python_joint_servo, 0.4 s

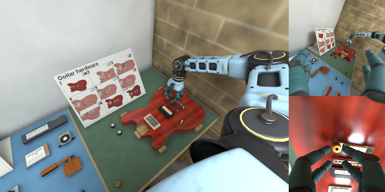R joints 74 80 -99 85 -83 65 -7, 412 -477 79, -2 12 -99, -99 -16 0, 22, tips 19 -19 131, 19 19 131, -19 19 130, -19 -19 131. L joints -26 46 50 106 -43 92 -136, 352 362 359, 36 -92 -14, -85 -38 37, 112, tips 19 66 131, 19 -66 131, -19 -66 131, -19 66 131. Torso joints 829. Base. Head -38 49. Camera 114 -48 664, 52 -40 -75, -61 -79 0
right.servo_j([1.286, 1.400, -1.736, 1.491, -1.455, 1.136, -0.123])
right.gripper.move(0.022)
right.move_thumb(0.019, -0.019, 0.131)
right.move_index(0.019, 0.019, 0.131)
right.move_middle(-0.019, 0.019, 0.130)
right.move_ring(-0.019, -0.019, 0.131)
left.servo_j([-0.461, 0.803, 0.877, 1.857, -0.758, 1.599, -2.371])
left.gripper.move(0.112)
left.move_thumb(0.019, 0.066, 0.131)
left.move_index(0.019, -0.066, 0.131)
left.move_middle(-0.019, -0.066, 0.131)
left.move_ring(-0.019, 0.066, 0.131)
torso.move(0.829)
base.move(0.000, 0.000, 0.000)
head.move(-0.657, 0.854)

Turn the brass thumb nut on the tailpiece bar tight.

right.servo_j([1.267, 1.373, -1.709, 1.474, -1.542, 1.250, -1.193])
